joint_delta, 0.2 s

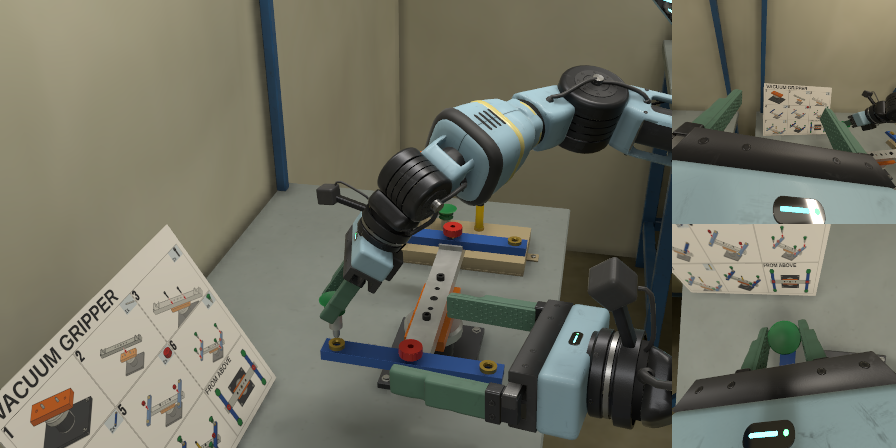R joints 130 4 -105 64 -95 61 -131, 685 27 209, 52 15 -84, 27 -96 0, 40. L joints 20 80 41 139 55 -53 -140, 472 370 437, 99 -15 -8, -16 -98 -9, 110. Torso joints 417. Base. Camera 373 870 825, 29 -83 -48, -95 -31 -5

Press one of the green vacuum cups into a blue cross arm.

R500499500499500500499490 B500500500
